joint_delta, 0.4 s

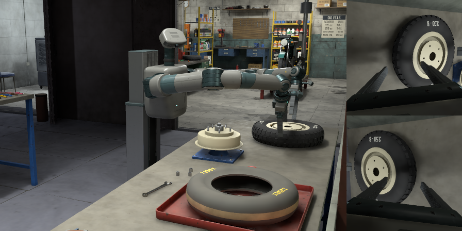R joints 103 27 -106 69 -56 69 -144, 740 -105 871, 0 41 -91, 0 -91 -41, 118. L joints 90 38 -80 68 -73 86 -149, 740 234 871, 0 -41 -91, 0 -91 41, 118. Torso joints 542. Base. Camera 1076 -2225 1354, -40 89 -20, 91 41 0

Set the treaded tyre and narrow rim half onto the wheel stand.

R466482485505485448509500 L460490493515480455508500 B500500500
